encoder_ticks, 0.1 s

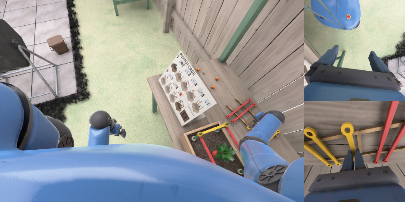R joints 44 29 47 0 -55 0, 497 -626 724, 26 -25 -93, 70 71 0, 11. L joints 10 -35 143 0 -108 -10, 212 238 870, 0 0 -100, 0 100 0, 94. Torso joints 683. Base. Camera 92 11 1588, 43 9 -90, 19 -98 0
2554,2373,2585,2048,1425,2049,11,2158,1645,3680,2048,818,1939,94,683,0,0,2048

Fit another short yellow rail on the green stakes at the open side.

2541,2366,2677,2052,1340,2038,0,2157,1646,3680,2048,818,1939,94,684,0,0,2048
